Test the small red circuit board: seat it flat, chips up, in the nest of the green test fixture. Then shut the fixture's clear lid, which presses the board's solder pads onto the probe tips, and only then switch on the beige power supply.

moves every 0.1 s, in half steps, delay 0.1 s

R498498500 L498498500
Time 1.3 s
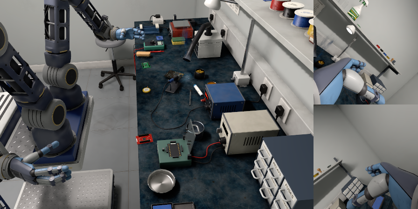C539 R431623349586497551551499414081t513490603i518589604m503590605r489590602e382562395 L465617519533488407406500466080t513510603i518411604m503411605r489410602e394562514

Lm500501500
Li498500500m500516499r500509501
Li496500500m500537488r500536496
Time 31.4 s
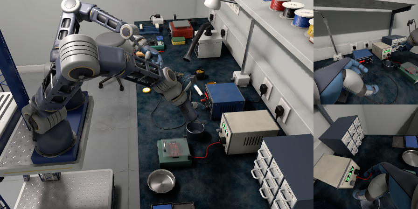C539 R536661431573554542507556417029t512511604i513568605m505536562r492534556e441580397 L489650503505570429400500493027t512488605i513434605m505464562r491467555e387602568

hold
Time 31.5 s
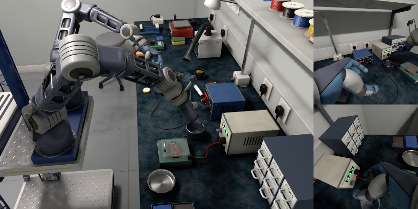C539 R536661431573554542507556417029t512511604i513568605m505536562r492534556e441580397 L489650503505570429400500493027t512488605i513434605m505464562r491467555e387602568

done
